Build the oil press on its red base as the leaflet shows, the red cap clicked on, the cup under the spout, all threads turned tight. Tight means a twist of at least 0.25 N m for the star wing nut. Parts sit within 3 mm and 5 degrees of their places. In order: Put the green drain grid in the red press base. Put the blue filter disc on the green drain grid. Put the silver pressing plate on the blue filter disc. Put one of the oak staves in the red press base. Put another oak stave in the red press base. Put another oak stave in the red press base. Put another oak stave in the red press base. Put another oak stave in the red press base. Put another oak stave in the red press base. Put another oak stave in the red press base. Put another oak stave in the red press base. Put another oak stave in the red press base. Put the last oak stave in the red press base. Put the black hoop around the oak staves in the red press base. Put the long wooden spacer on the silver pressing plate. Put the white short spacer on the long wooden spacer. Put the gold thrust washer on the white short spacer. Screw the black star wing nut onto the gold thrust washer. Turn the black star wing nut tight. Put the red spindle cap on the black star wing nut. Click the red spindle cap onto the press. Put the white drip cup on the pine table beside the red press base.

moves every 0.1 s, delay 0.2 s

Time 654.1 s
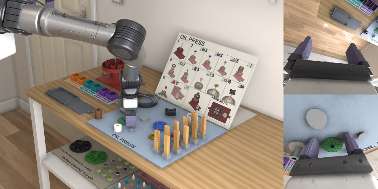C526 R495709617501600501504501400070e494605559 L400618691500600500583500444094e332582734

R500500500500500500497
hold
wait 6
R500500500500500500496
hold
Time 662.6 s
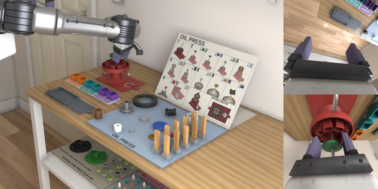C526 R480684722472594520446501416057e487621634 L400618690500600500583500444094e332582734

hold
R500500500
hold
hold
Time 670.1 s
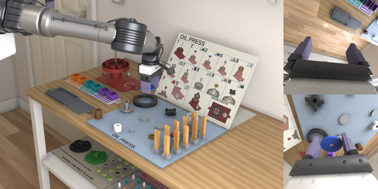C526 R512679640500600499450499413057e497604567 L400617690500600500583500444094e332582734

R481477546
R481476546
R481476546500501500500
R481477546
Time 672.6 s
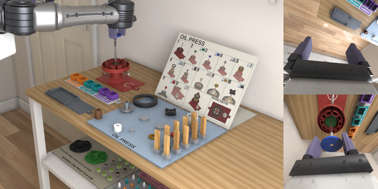C526 R478656723499600500446499416057e486607642 L400618690500600500583500444094e332582734

R500504500
R500503500
hold
hold
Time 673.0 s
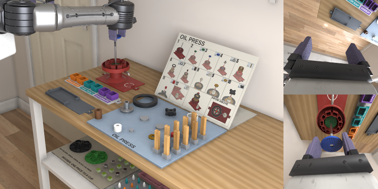C526 R478658723499600500446499416057e485607642 L400618690500600500583500444094e332582734

R500505500502500504500
R500511500505500508500
R500517499508500511500
R499518500509500514500
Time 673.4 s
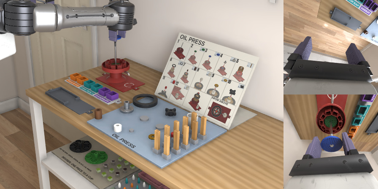C526 R478660723493600503446499416057e486610640 L400618691500600500583500444094e332582734

R499519501509500515500
R499520501510500515500
R499521500508500512500
R500522500505501508500
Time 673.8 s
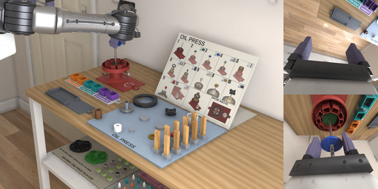C526 R477668724472594517446499416057e488618634 L400618691500600500583500444094e332582734

R500523501502500502500
R500524500498500497500
R500522500497500495500e495504506
R500518500498500496500e497501505
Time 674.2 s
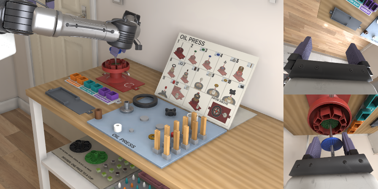C526 R477678723467592520446499416057e486624634 L400618690500600500583500444094e332582734

R500512500499500498500
R501508500499500499511
R500504499
hold
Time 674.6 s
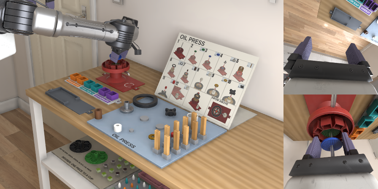C526 R477684723471594518446499416057e485625635 L400618690500600500583500444094e332582734

hold
R501500500
hold
hold
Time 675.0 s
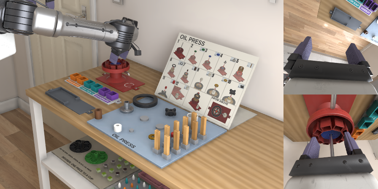C526 R478685723471594518446499416068e485625635 L400618690500600500583500444094e332582734

hold
R502492499
R504483496500500500472
R507474489
R507471480501499501500
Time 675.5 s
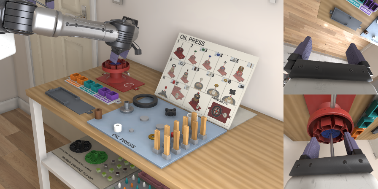C526 R478681723471594518446499416068e486623634 L400618691500600500583500444094e332582734

R508480466501498501500
R508494453500498501500
R508504446500499502500
R508507446501499502500
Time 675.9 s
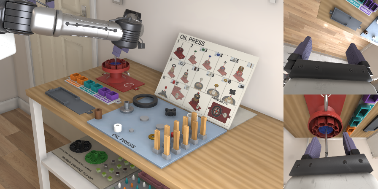C526 R482673709470594518448500415052e493620619 L400618691500600500583500444094e332582734

R508510447501498502500e510493449
R508513448
R508515448500498501500
R508516449500498501500
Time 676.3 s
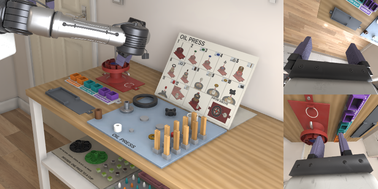C526 R485677686468593519449500414040e498618597 L400617691500600500583500444094e332582734

R508517449500499501500
R508517449501499501500
R508517449501498501500
R508517450500498502500
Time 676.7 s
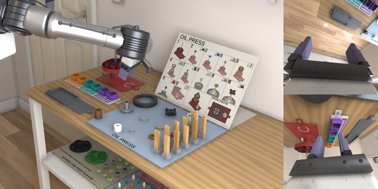C526 R489684663466592519451500413040e498614578 L400618691500600500583500444094e332582734

R507517455
R506517462501499501500
R504516475
R502514487
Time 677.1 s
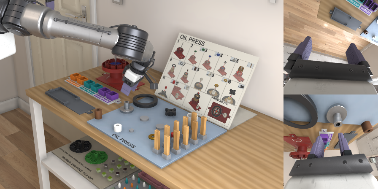C526 R492692644464591519453500412040e496609565 L400618690500600500583500444094e332582734

R500508496
R500503499
hold
hold
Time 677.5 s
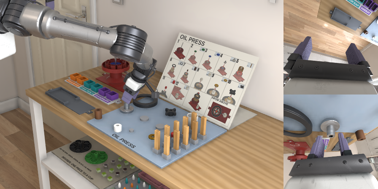C526 R492695640464591519453500412040e495609564 L400618691500600500583500444094e332582734

R500505501
R500510500
R499515500
R500517500499500500500
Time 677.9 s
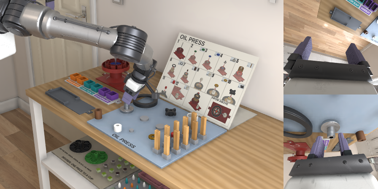C526 R492698640464591519453500412040e495610564 L400618691500600500583500444094e332582734

R500516500
R500511500
R500505499500500499500
hold
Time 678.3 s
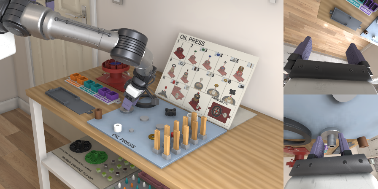C526 R492704640464591518453499412040e495614567 L400618691500600500583500444094e332582734

hold
R500500500500500500460
hold
hold
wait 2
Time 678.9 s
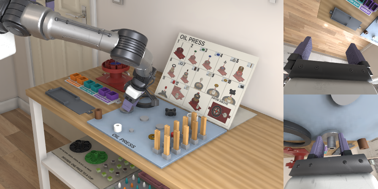C526 R492704640464592518453500411038e495614567 L400618690500600500583500444094e332582734

hold
hold
hold
R500492500
R499482502
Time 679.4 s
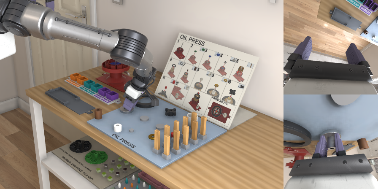C526 R492704640464592518453500411023e495614567 L400618690500600500583500444094e332582734

R499470508
R498463517
R495462528500501500500
R493463537
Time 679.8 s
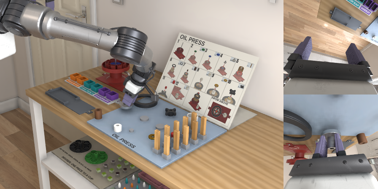C526 R492695642465592518453500412023e496610565 L400618690500600500583500444094e332582734

R492464542500501501500e506501524
R493465542500502501500
R493464542
R492465542501501500500
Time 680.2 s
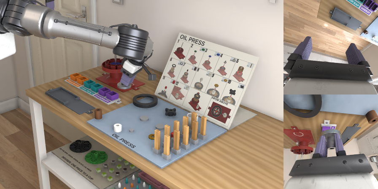C526 R489679658464592519452499412023e498610574 L400618691500600500583500444094e332582734

R492465542501501500500
R493466542500502500500
R493466542
R492468543500501500500
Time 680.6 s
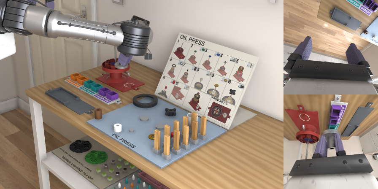C526 R485664676465591520450500413023e499612588 L400618690500600500583500444094e332582734

R491471546
R491476549501501500500
R491482551501502500500
R490488551500502500500e489495549
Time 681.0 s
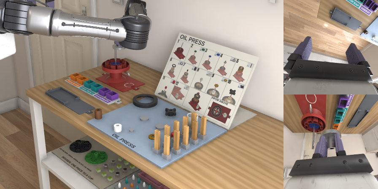C526 R482650696465591520449499414023e498611607 L400618690500600500583500444094e332582734

R491494548
R492499543501501500500
R495505530
R497509517500501500500
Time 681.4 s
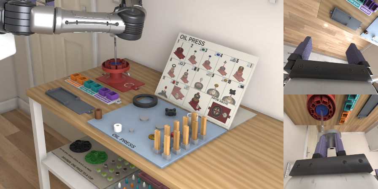C526 R478646717465591521447499415023e492610628 L400618691500600500583501444094e332582734

R499508506500501500500
hold
R501500500
hold
